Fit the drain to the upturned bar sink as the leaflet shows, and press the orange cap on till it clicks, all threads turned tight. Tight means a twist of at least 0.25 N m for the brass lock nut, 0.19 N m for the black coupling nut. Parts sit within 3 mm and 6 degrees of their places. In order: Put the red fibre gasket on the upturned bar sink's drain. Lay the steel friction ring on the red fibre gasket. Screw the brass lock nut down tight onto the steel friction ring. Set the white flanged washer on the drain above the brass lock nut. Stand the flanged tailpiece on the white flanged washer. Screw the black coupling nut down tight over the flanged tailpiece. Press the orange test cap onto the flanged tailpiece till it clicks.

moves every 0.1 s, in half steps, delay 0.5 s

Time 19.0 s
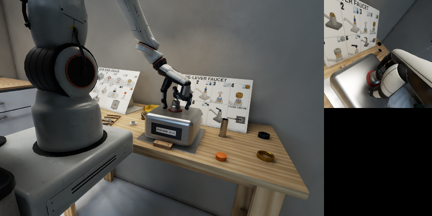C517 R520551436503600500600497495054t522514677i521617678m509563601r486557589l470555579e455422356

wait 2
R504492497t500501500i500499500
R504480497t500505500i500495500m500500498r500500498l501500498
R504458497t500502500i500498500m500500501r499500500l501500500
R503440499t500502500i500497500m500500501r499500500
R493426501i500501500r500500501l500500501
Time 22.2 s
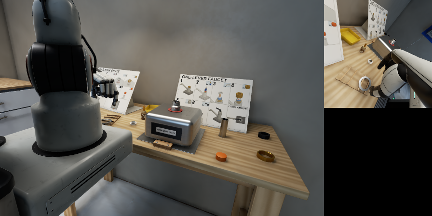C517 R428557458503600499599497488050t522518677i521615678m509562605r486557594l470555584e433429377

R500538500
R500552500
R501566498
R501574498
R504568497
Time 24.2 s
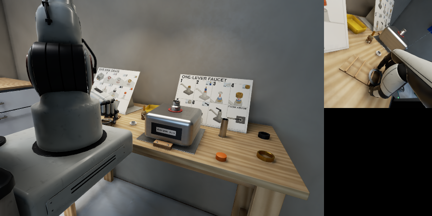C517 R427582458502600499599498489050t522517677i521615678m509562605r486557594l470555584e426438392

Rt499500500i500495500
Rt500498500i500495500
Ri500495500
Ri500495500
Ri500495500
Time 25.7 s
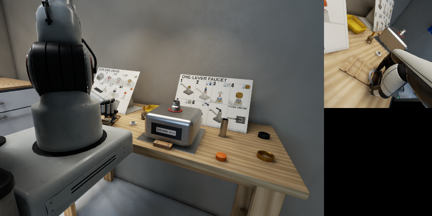C517 R427582459503600499599497489041t522521676i521605678m509562602r486557591l470556582e426438392

R502500496m500501497r499501497l500501498
R502496496
R502492496
R504488497i500493499m500501499r500502498l500501499
R504478497
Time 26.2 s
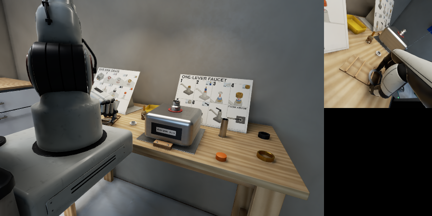C517 R427582459502600499599497489041t521521677i522605678m509562595r486557585l470557576e426438392

R503466499
R504458497
R506458496
R517456493
R531452491
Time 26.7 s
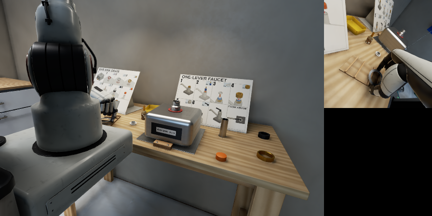C517 R427580459502600499599498489042t521521677i521605678m509563592r486559582l469559574e426438391

R548446489500498500500
R563442487
R573438481
R580436480
R584436480501498498500
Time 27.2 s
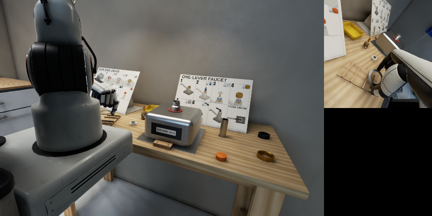C517 R429568458502600500599498489042t521521677i521604678m509564592r486559581l469559574e430433384

R589440480
R591442477
R592444478499498497500
R594446478
R597450478
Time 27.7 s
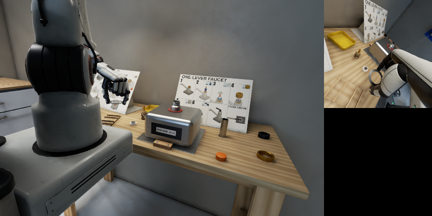C517 R447552454501600500600499490042t521521677i521604678m509564592r486559581l469559574e440425369

R597452478499500497500
R599456477499498497500
R602462476
R605468475499498497500
R602478476
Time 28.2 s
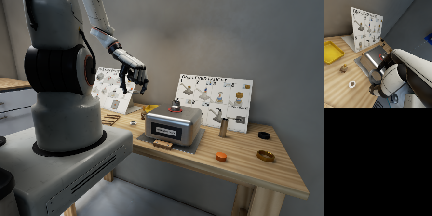C517 R471537448501600500600499492042t521521677i521604678m509564592r486559581l469559574e448421351

R602488476
R594504478499500497500
R580522480499498497500
R560540484
R542556488
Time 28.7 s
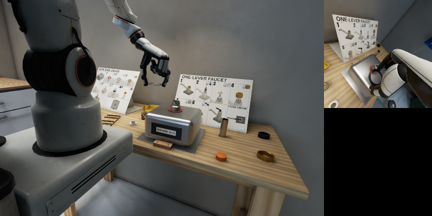C517 R497526442501600500600499494042t521521677i521604678m509564592r486559581l469559574e448421340

R526558493
R513556496501500498500
R505544496
R502530496
R502518496
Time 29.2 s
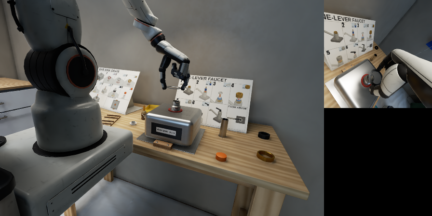C517 R517530437501600500600499495042t521521677i521604678m509564592r486559581l469559574e449421343

hold
hold
hold
hold
hold
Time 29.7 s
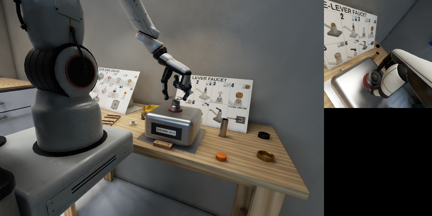C517 R519541437502600500600498495042t521521677i521604678m509564592r486559581l469559574e452421349

R505504498
hold
hold
hold
hold
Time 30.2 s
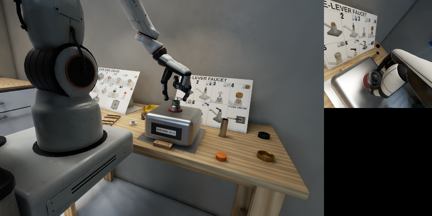C517 R519541437502600500600498496042t521521677i521604678m509564592r486559581l469559574e452421350

R505506496
R507508495
R507510495
R506512496
R504514497
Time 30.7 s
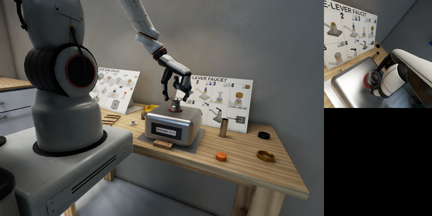C517 R519541437502600500600498495042t521521677i521604678m509564592r486559581l469559574e452421350

R502514496
R502512496
R504512497
R504514497
R505514496
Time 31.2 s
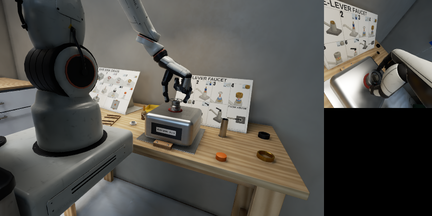C517 R520543437502600500600498496042t521521677i521604678m509564592r486559581l469559574e453421351

R505514496
R504512497
R504512497
R504512497
R504514497
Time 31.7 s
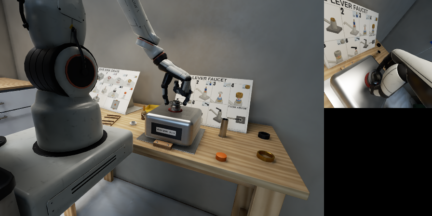C517 R520547437502600500600498496042t521521677i521604678m509564592r486559581l469559574e454421353

R504512497
R502512496
R503512495
R505514496
R505514496
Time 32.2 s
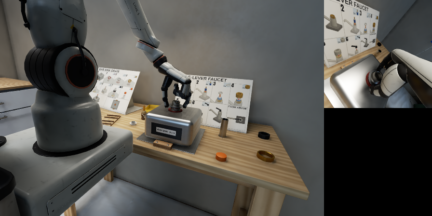C517 R520549437502600500600498495042t521521677i521604678m509564592r486559581l469559574e455422355

R500500496
hold
R504500497
hold
hold
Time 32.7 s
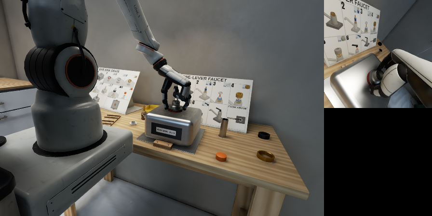C517 R520552437502600500600498496042t521521677i521604678m509564592r486559581l469559574e455422357

hold
Rt500504500i501496500
R505500496t500501500i500499500
Rt500499500i500501500
R504498497t500499500i500501500
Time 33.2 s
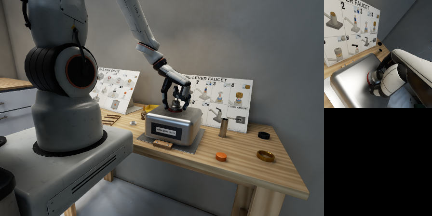C517 R520552437502600500600498496042t522521677i521605678m509564592r486559581l469559574e455422357

R504490497t500498500i500502500
R504476497t500497500i500502500
R505456498t500497500i500505500m500500501r500500501l500499501
R506438496t500500499i500505500m500499507r500498506l500499502
R514424487499502502500t500502500m500498510r500499506l501496505
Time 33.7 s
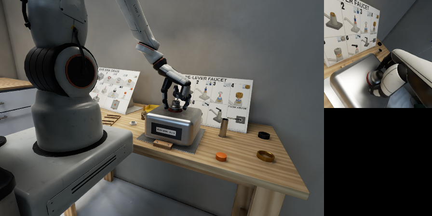C517 R520551436502600500600498496044t522520677i521606678m509564592r486559581l469559574e455422356

R523420476499504502500m500499509r500499503l501499504
R544436457499506502500m500500506r500500503l500500502
R564462441499510502500r500500503l500500502
R583492430500512500500r500500503l500500502
R597514424500514500500m500500501r500500503l501500502
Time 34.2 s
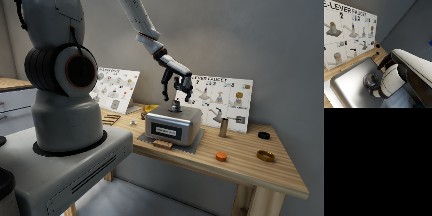C517 R520539436503600500600497495048t522518676i521612678m509562597r486558585l469558576e452421350

R603530427498514499500r500500503l501500502
R604540432498514499500r500500503l501500502
R607548440498514499500r500499502l500500502
R609550445498512499500l500499502
R610552451497512496500
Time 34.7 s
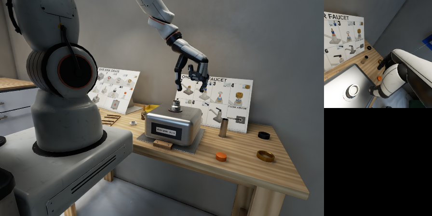C517 R535527422502600501599498487047t522519677i521612678m509562605r486558590l469556581e448421342

R609554454497512496500
R609556462499512497500
R611556467499512497500
R608554472499510497500
R603552474499508497500
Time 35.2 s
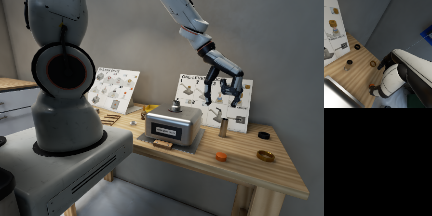C517 R564537406501600500597499476047t522519677i521612678m509562605r486557594l469556584e460422352

R587546479498508495500
R571538485498508495500
R548526493
R531518496
R514510498501502498500
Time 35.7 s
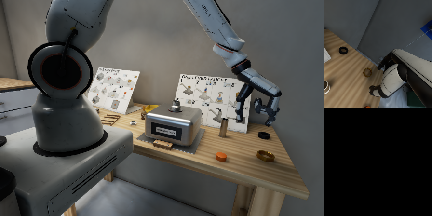C517 R593551396500600500594500466047t522519677i521613678m509562605r486557594l469555584e485430360

hold
hold
hold
hold
hold
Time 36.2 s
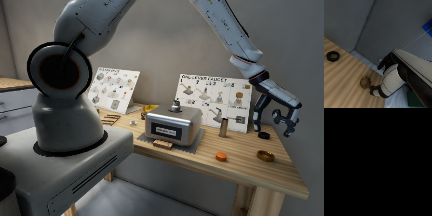C517 R608558392502600499592498462047t522519677i521613678m509562605r486557594l469555584e499439363

R502504501
hold
R502504501
hold
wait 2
R503510499
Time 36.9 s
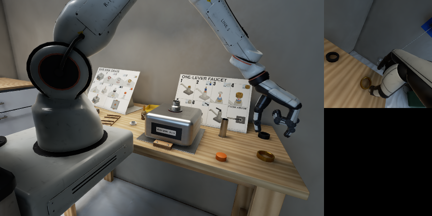C517 R608558392503600499592497461047t522519677i521613678m509562605r486557594l469555584e499439364

R502522496
R502540496
R504556497
R504570497
R502578496
R501570498
R503554499
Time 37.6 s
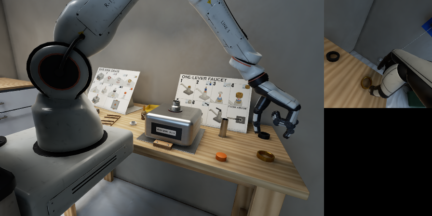C517 R608560393503600499592497461047t522519677i521613678m509562605r486557594l469555584e500440364

R503536499
R501524498
R501512498
hold
R503504499
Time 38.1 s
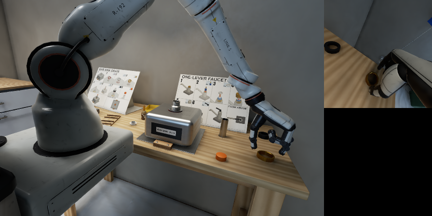C517 R608578392502600499592498461047t522519677i521613678m509562605r486557594l469555584e508447367

Rt499501500
Rt499503500i500497500
Rt499506500i500495500
Rt500506500i500495500
Ri500495500
Rt500505500i500495500
Rt500505500i500495500
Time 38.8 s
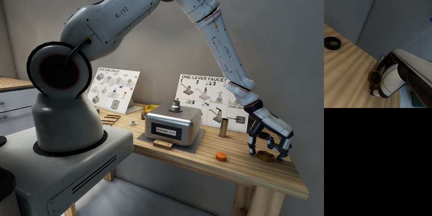C517 R608583392503600499592497461047t522519677i521613678m509562605r486557594l469555584e510450368

Rt500506500i500495500
Rt500506500i500499500
Rt501505499i501496499
R503506499t501512498i501489498m500500497r500501497l501501498
Rt502518496i502482496m500499495r500500496l501501496
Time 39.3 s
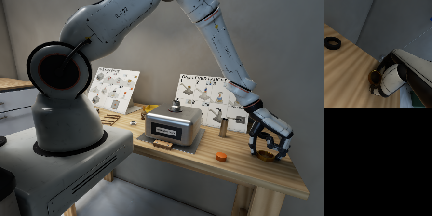C517 R608583392502600499592498461038t521524677i521605678m509562605r486557594l469555584e510450368

Rt502521496i502481496r500500496
R503502499i502481496m500500495r500500496l501501496
R503494499m500500495r500500496l501501497
R503484499m500500496r500500496l501501497
R502468501m500500496r500501496l500501497
R497456501m500500496r499501496l500501497
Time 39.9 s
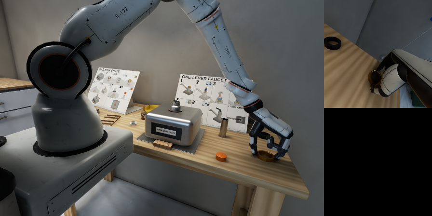C517 R608583392502600500592498461033t521527677i522602678m509561601r486557591l470556581e510450368

R482448509499496502500m500500496r499501496l500501497
R464444518499494502500m500501497r499501497l500501497
R443438527500494500500
R428434535499492502500t501520496m500502498r500502498
R416432542499490502500
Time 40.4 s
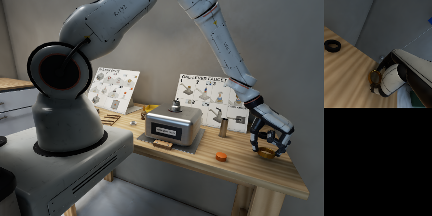C517 R608577393503600499592497461033t522528677i521602678m509561594r486558584l470558576e508448367

R410432544501488503500
R408436543500488504500r499502499
R406438544500490504500
R405442546500490504500
R405446546500488504500
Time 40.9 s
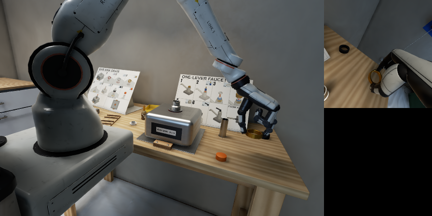C517 R593560400504600499594496467033t522528676i521602678m509563590r486559580l469559573e494436365

R402446547502488505500
R402450547502488505500
R401454548500488504500
R399460549500488504500
R399468549500486504500
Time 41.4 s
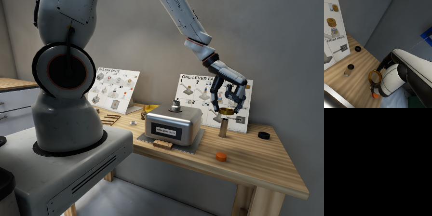C517 R567543413505600499597495477034t522528676i521602678m509564589r485561579l469559572e470425359

R402478547500488504500
R417494539502490505500
R435514530502490505500
R459534519
R482546509
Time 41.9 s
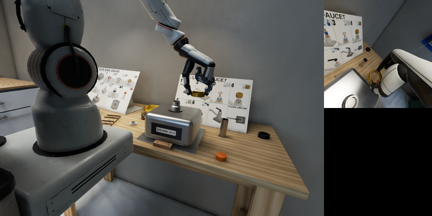C517 R538530427505600499599495487034t522528676i521602678m509564589r485561579l469559572e453421349

R495542502
R501528498501498503500
hold
R505506496
R505502496
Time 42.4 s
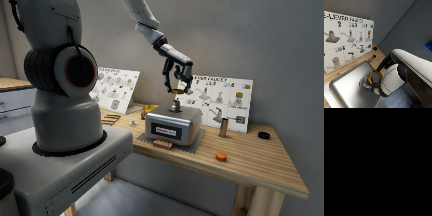C517 R520532437504600500600496495034t522528676i521602678m509564589r485561579l469559572e450421345

hold
hold
hold
hold
R505500496
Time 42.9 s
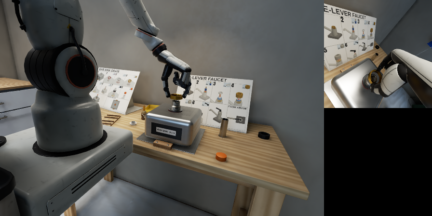C517 R519537437503600500600497496034t522528676i521602678m509564589r485561579l469559572e451421348

hold
Rt500519497
hold
hold
R505504496
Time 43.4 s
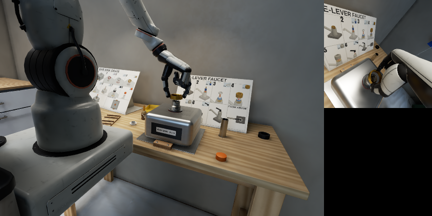C517 R519537437503600500600497496034t522528676i521602678m509564589r485561579l469559572e451421348

R505506496
R504508497
R504510497
R504512497
R504512497
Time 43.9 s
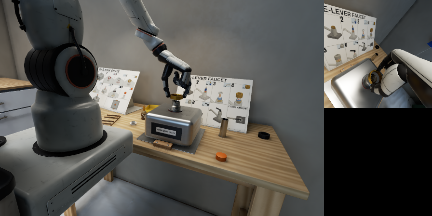C517 R519537437503600500600497496034t521528677i521602678m509564589r485561579l469559572e451421348

R504512497
R503512495
R503510495
R504510497
R504512497
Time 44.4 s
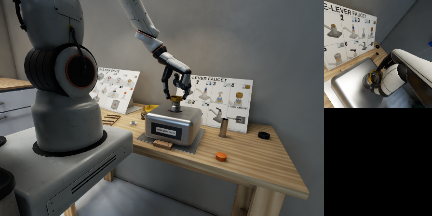C517 R519540437503600500600497496034t521528677i521602678m509564589r485561579l469559572e452421349

R504514497
R504512497
R505512496
R505512496
R505512496
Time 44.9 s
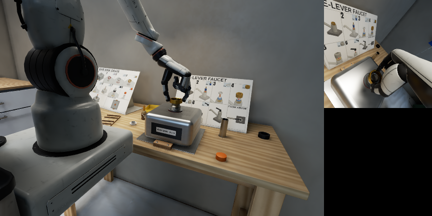C517 R519542437503600500600497496034t521528677i521602678m509564589r485561579l469559572e452421350

R504510497
R504510497
R504512497
R502512496
R500498496
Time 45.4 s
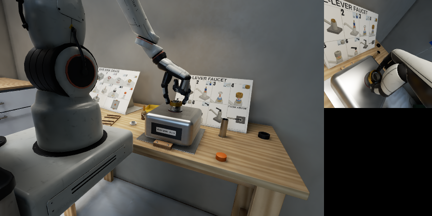C517 R519545437503600500600497496034t521528677i521602678m509564589r485561579l469559572e453421352

R503498495
hold
hold
hold
hold
